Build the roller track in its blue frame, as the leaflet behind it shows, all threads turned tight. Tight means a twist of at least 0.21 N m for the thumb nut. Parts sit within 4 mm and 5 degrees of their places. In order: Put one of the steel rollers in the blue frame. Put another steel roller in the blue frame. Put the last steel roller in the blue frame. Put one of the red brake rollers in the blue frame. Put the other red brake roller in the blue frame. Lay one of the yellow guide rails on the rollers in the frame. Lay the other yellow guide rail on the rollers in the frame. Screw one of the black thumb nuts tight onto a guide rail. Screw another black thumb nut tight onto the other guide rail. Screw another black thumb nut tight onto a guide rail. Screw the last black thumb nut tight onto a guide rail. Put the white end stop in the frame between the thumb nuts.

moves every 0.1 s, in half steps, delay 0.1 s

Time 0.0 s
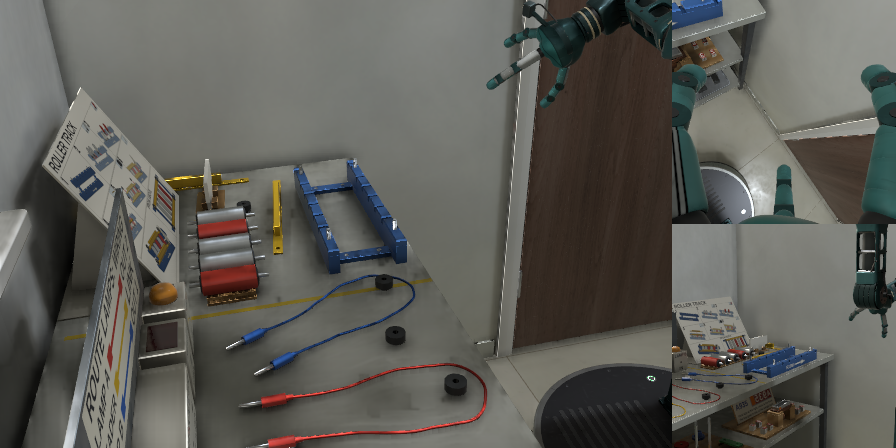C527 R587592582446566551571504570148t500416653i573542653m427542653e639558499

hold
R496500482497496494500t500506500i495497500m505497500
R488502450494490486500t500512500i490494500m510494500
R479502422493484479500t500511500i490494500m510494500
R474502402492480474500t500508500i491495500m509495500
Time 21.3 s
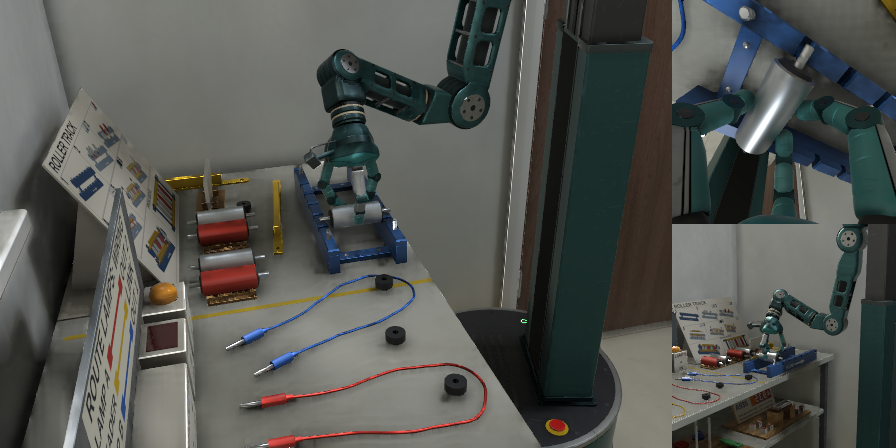C527 R501633523500600500478500598038t500461653i518511648m482511648e555598562

hold
R499506501
R499514501
R500518500
R500516500
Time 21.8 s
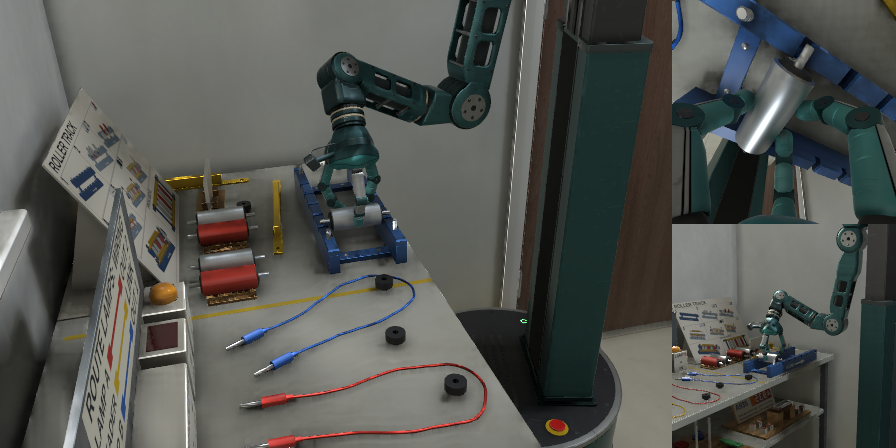C527 R501635523500600500478500598038t500461653i518511648m482511648e556598562

R500514500
R500514500
hold
hold
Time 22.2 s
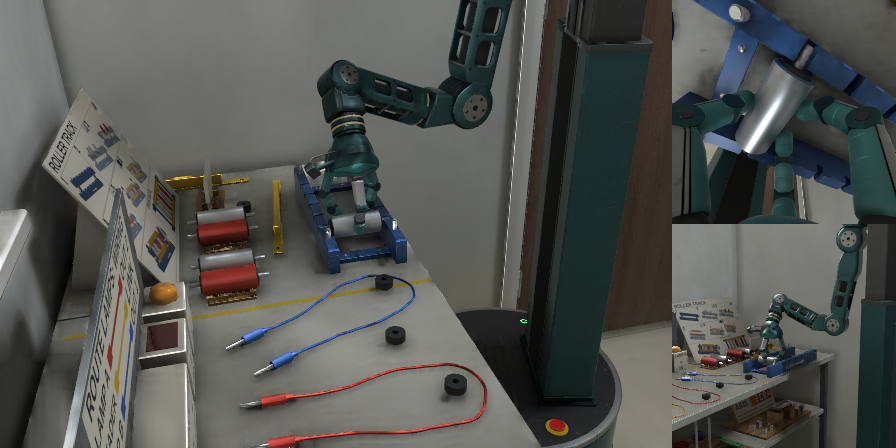C527 R501638523500600500478500598038t500461653i518511648m482511648e557598563

hold
R501500499t500519494i494496497m506496497
Rt500513497i501501501m498501501
R501500496t500504499i511507503m489507503
Rt500501500i514508504m485508504
R500498497i514508503m486508503
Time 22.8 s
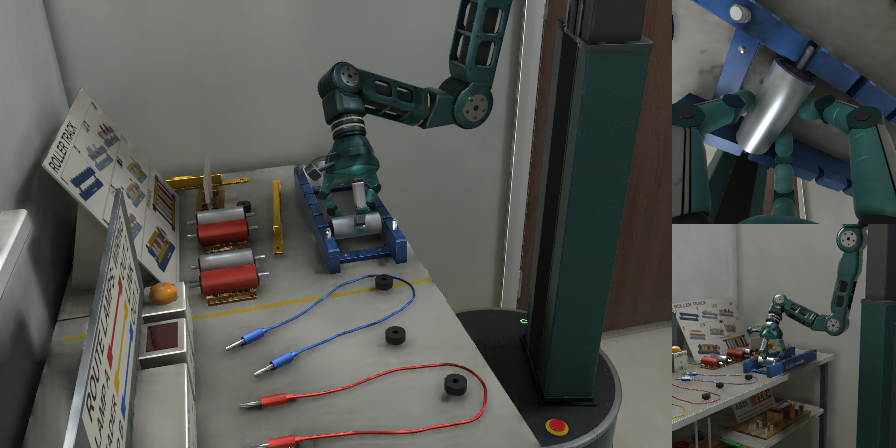C527 R501638522500600499478500598046t500461652i524514650m476514650e557598562

R500496497i509505502m491505502
Ri503502500m497502500
R500498500i499500500m501500500
hold
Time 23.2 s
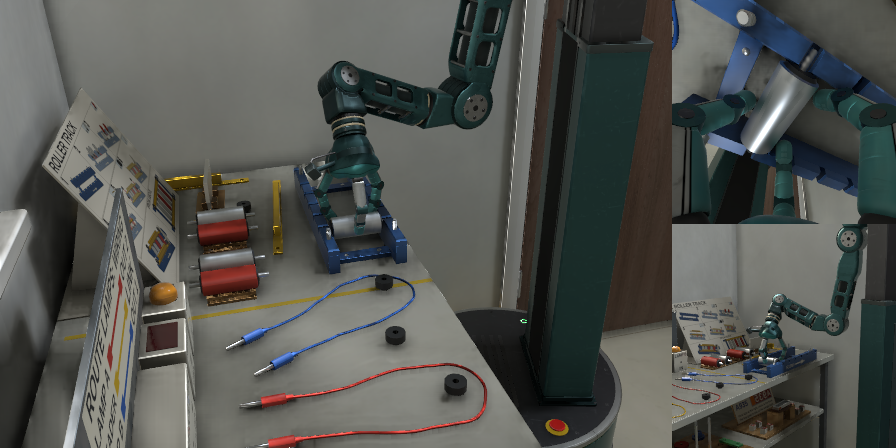C527 R501637521500600500478500598061t500461653i534519653m466520653e557598562

hold
R500474500
R497448500499500501500
R487440496491500514500
R476448490480500531500
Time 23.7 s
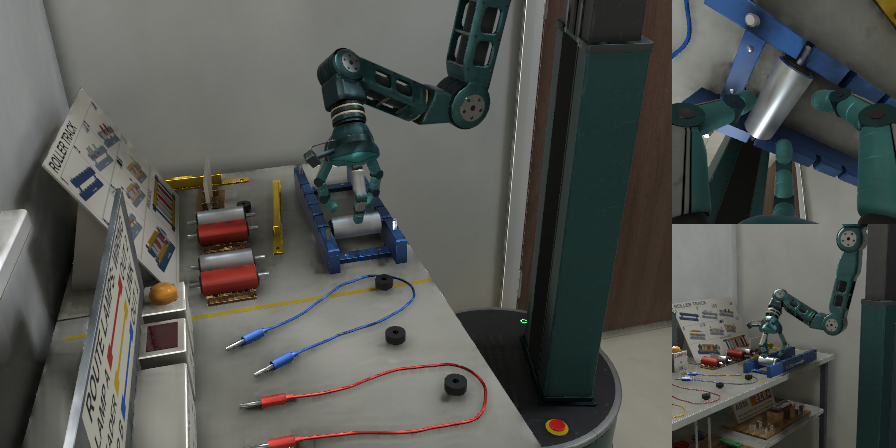C527 R501630521498600498478501598060t500461653i533519653m467519653e555598562

R459466484468500551500
R441480477460500565500
R425488470460500565500
R411490464468502556500
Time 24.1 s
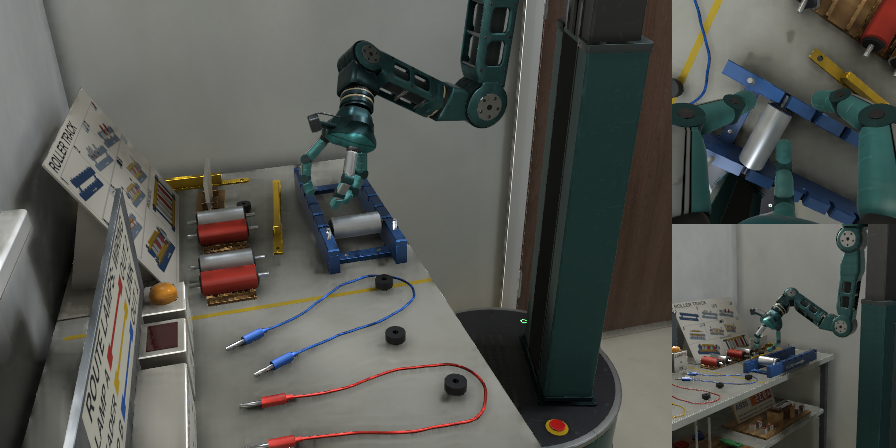C527 R489623516461588475475516595060t500461653i533519653m467519653e564599566

R401492462483502534500
R399490460496500510500
R396488457513500482500
R399488457526500461500
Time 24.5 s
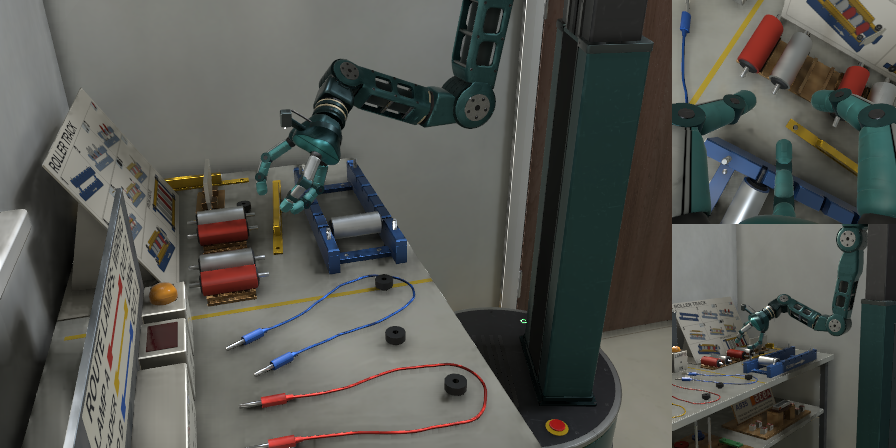C527 R468621508446577467472520594060t500461653i533519653m467519653e558598564

R415486465527500454500
R438488474526502455500
R449490477526500458500
R456490481524500462500
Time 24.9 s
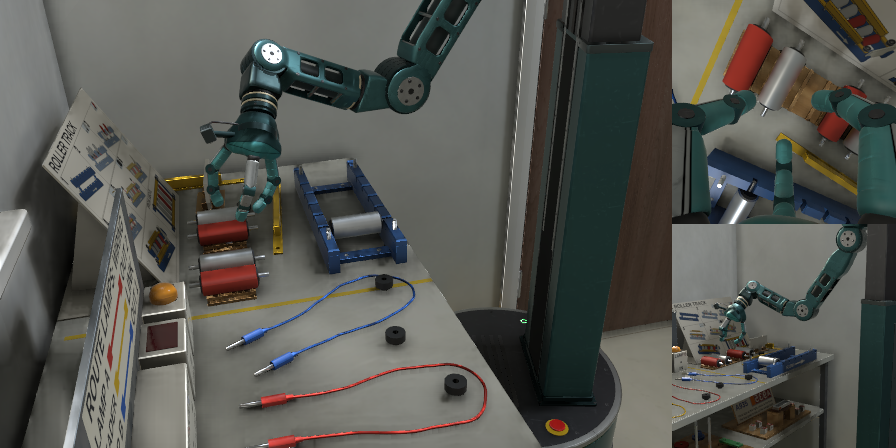C527 R452619501475596485478509597060t500461653i533519653m467519653e525585551

R466494486519500468500
R472496488516500473500
R480498491511500480500
hold
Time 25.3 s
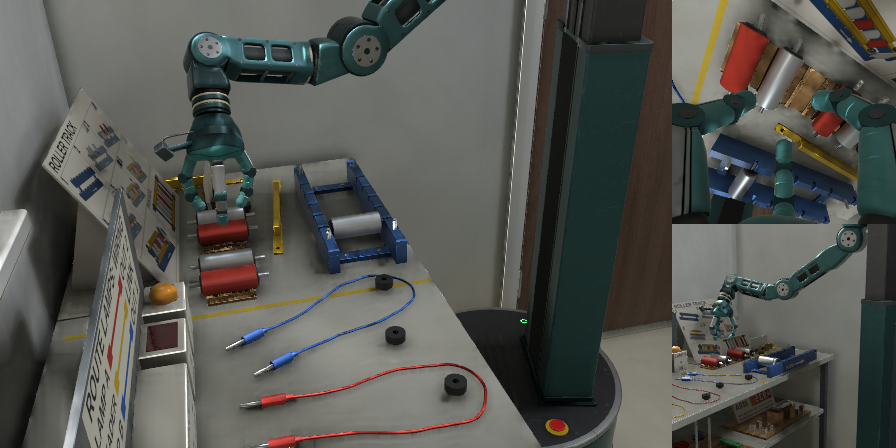C527 R445618498498600499478500598060t500461653i533519653m467519653e505564542

hold
R501500501
hold
R500506500
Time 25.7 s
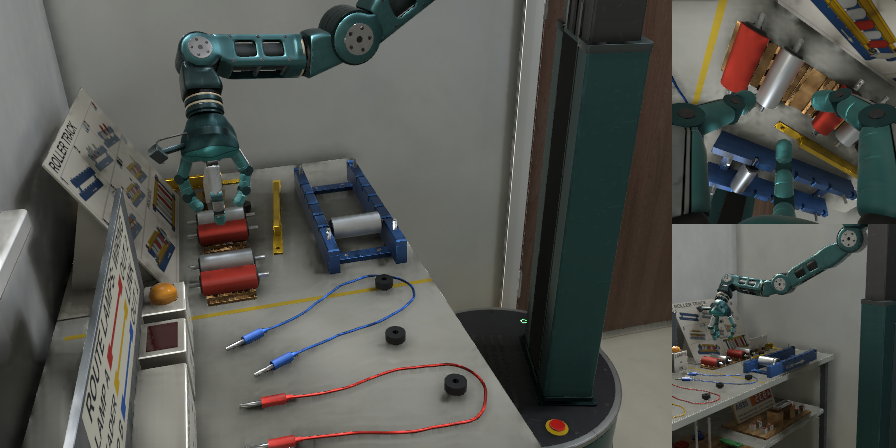C527 R445618498500600500479500598060t500461653i533519653m467519653e502559540

R500518500e500520500
R501534501e500538500
R501548501e500544500
R499550501e499538501
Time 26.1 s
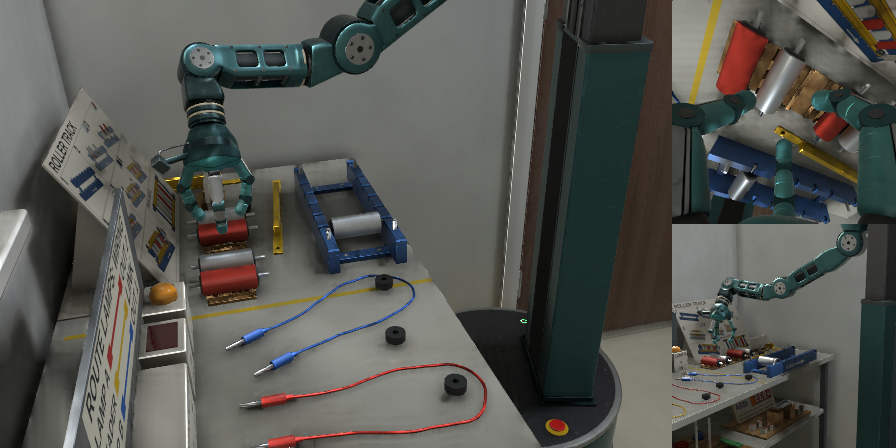C527 R445625498500600500479500598060t500461653i533519653m467519653e502565540

R499544499e499538499
R499536499e500540500
R500524500e500540500
hold
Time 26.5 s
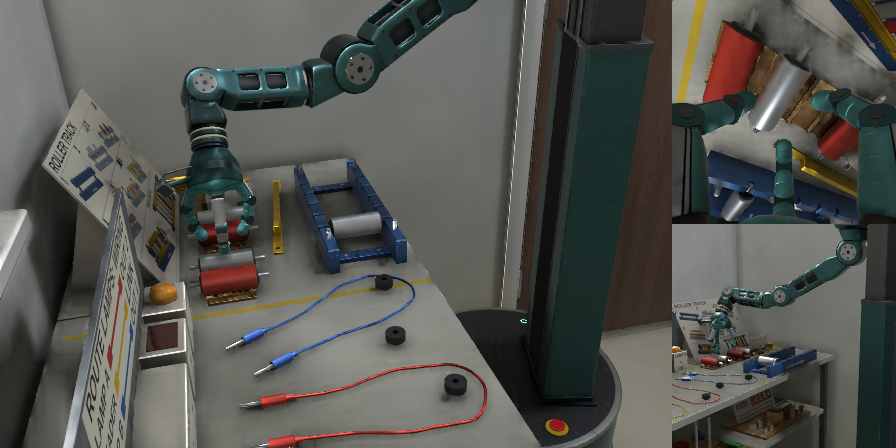C527 R445632498500600500479500598060t500461653i533519653m467519653e502571540

hold
hold
hold
hold
R500510500
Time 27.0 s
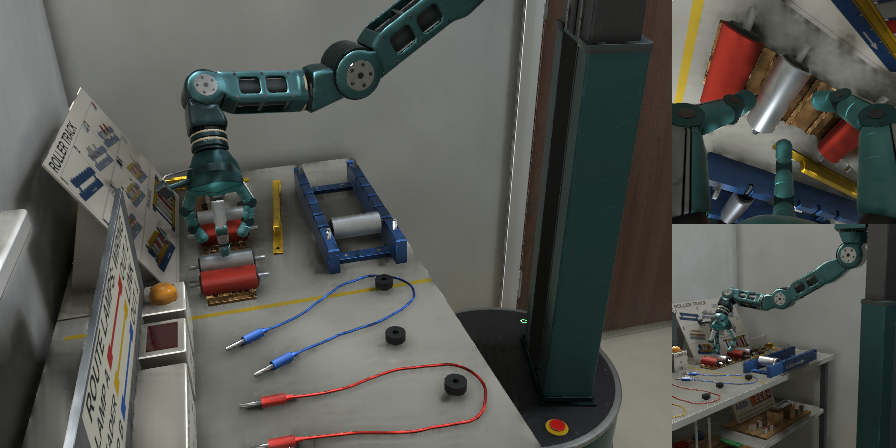C527 R445633498500600500479500598060t500461653i533519653m467519653e502574540

R500518500
R500522500
R500520500
R501520501
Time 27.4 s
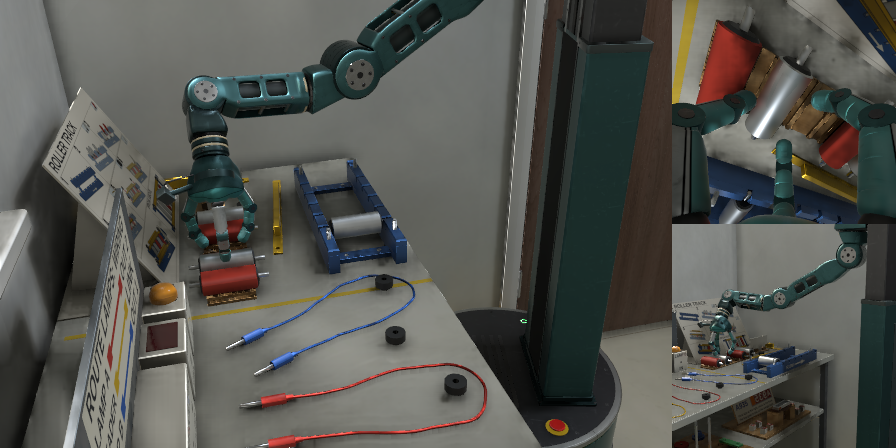C527 R445636498500600500479500598060t500461653i533519653m467519653e502573540

R501522501
R500522500
R500518500i499500500m501500500
R500510500t500504499i495497499m505497499
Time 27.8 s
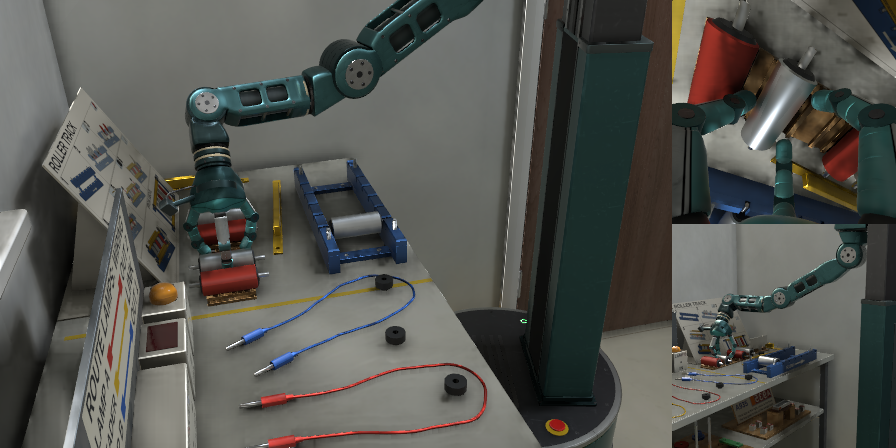C527 R445641498500600500479500598060t500461653i533519653m467519653e502573540

Rt500502500i498499500m502499500
R499500501t500503499i496498499m504498499
Rt500509498i489494497m510494497
R499500504t500517495i480488492m520489492
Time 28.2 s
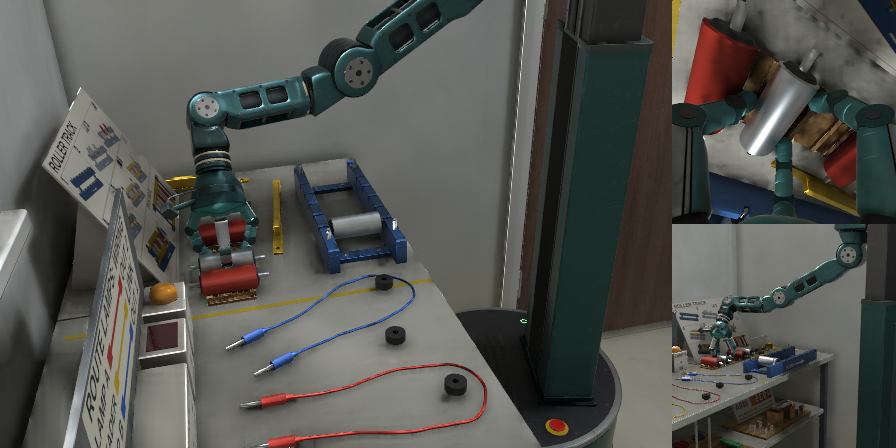C527 R445642498500600500479500598055t500463652i530517652m470518652e501573540

Rt500523492i475485488m525486488
R500500503t500524491i478487488
R500500503t500524491i484491491m516491492
Rt500524492i488493493m512493494
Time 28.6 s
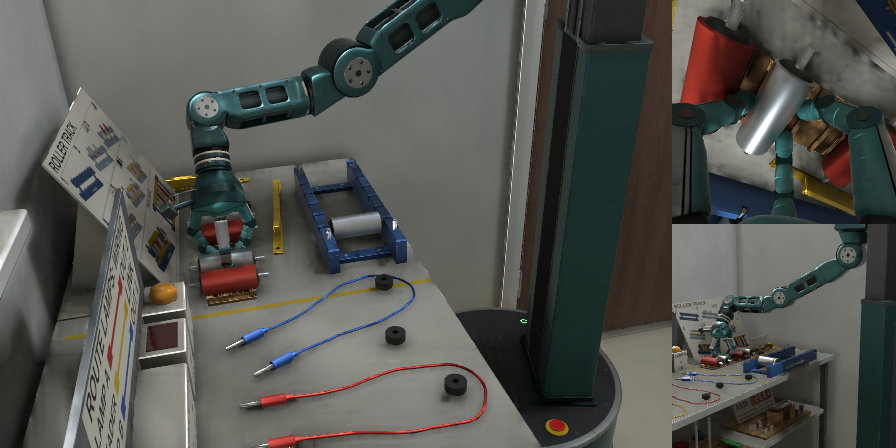C527 R445642499500600500479500598038t500461653i518511649m481511648e501573540

Rt500523493i490494495m510494495
Ri491495495m509495495
Rt500522493
R500498500i492495496m508495496
R500490500e499488499
R500476500e499472499
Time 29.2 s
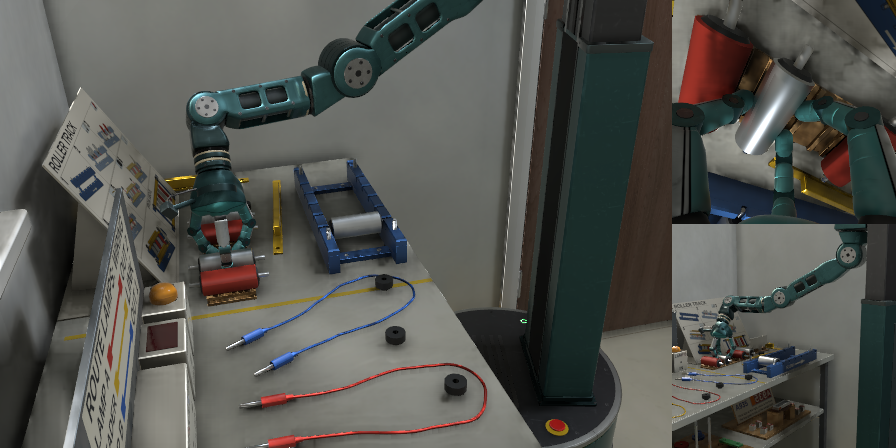C527 R445641499500600500479500598037t500460653i518510648m482510648e501572541

R500460500e499458499
R501448499e500456500
R500440500e501458501
R500446500e501460501
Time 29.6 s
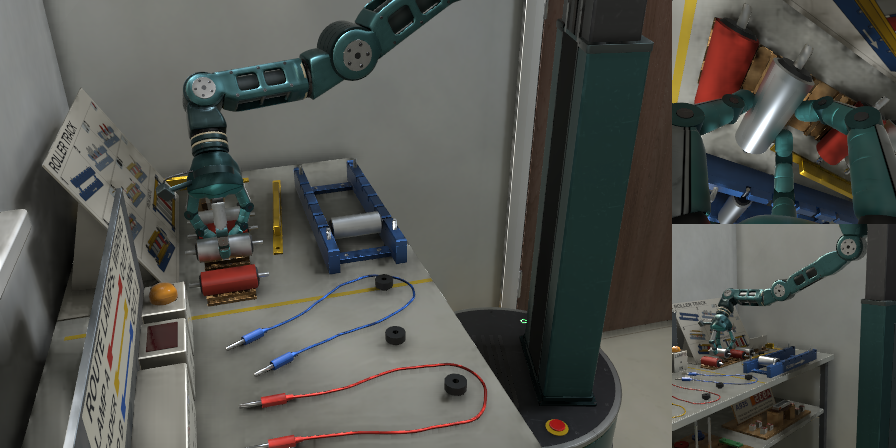C527 R445631499500600500478500598037t500460653i518510648m482510648e502563541

R500456500e500458500
R501458501e500456500
R501458501e499454499
R500468500e496450499
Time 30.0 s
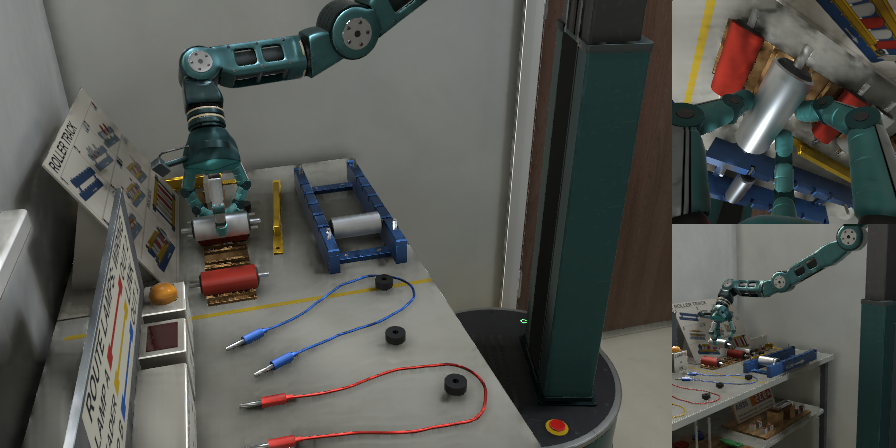C527 R445621499500600500479500598037t500460653i518510648m482510648e502554541

R500484500e496468499
hold
hold
hold
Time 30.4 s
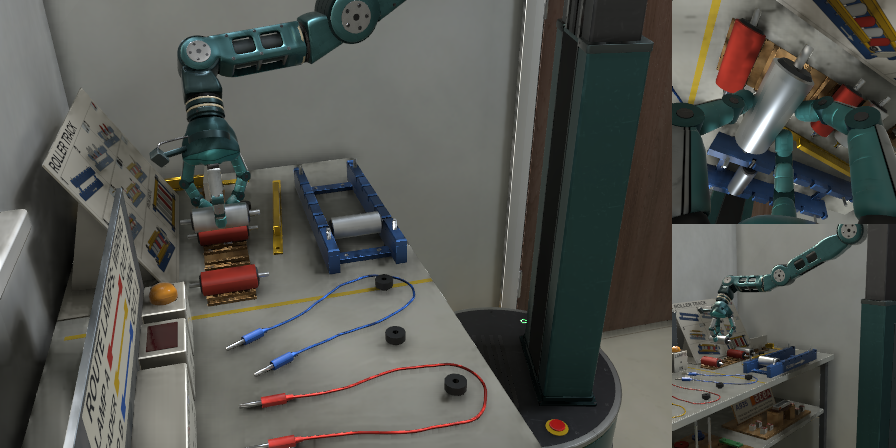C527 R445619499500600500479500598037t500460653i518510648m482510648e501550540

hold
R507494504496500507500
R514490509491500514500
R521492513491500517500
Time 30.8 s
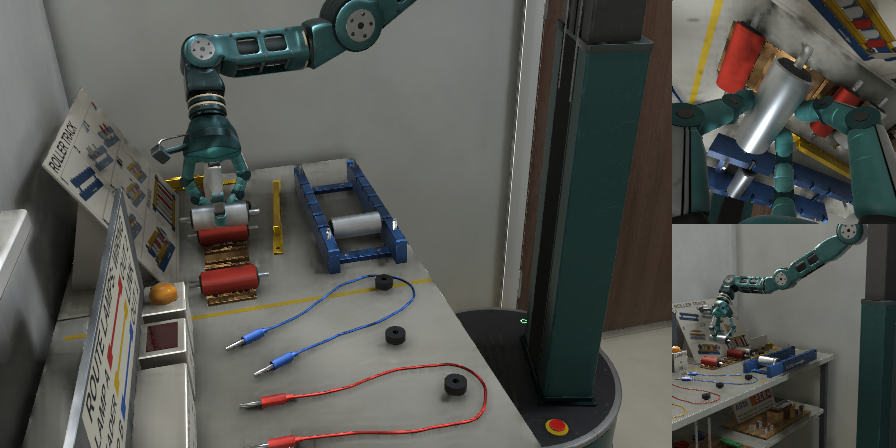C527 R445619500497600498479501598037t500460653i518510648m482510648e503553541

R523492514488500523500
R530496519484500530500
R535500524481500535500
R539500526480500539500
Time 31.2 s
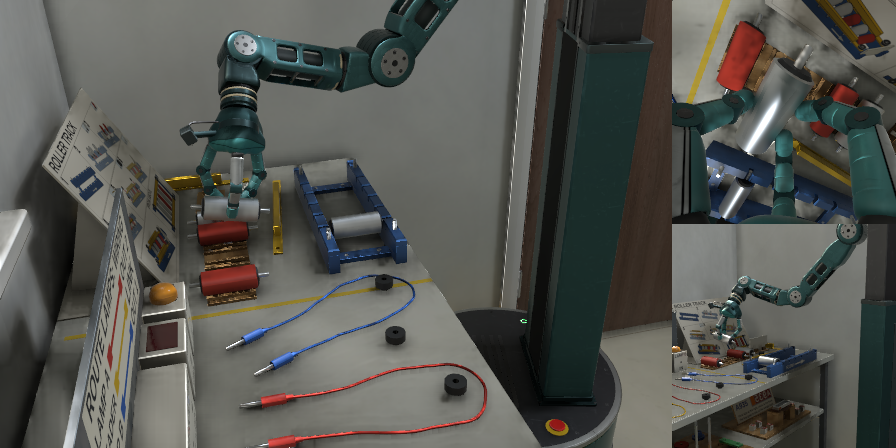C527 R450617503478597488478507597037t500460653i518510648m482510648e518571548

R551500534477500545500
R573502549473500552500
R590502560477500545500
R596498563487500527500
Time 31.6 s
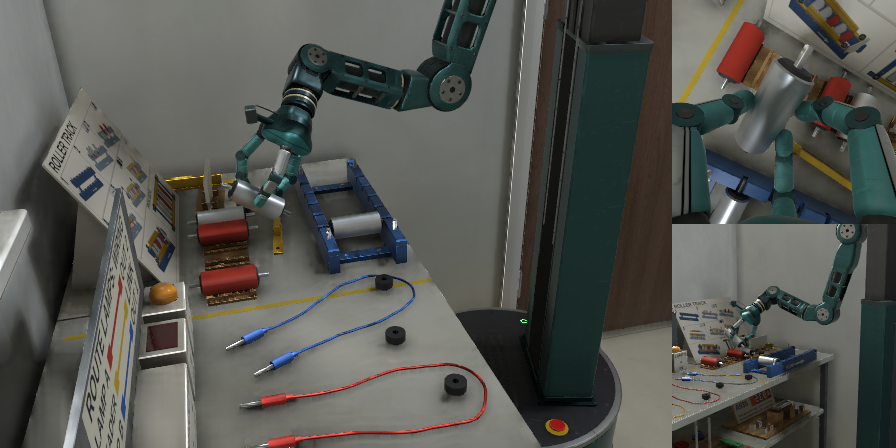C527 R463618511447580472474516595037t500460653i518510648m482510648e546588560

R593498560499502504500
R589500559511502480500
R582502554524500456500
R573504552535500435500
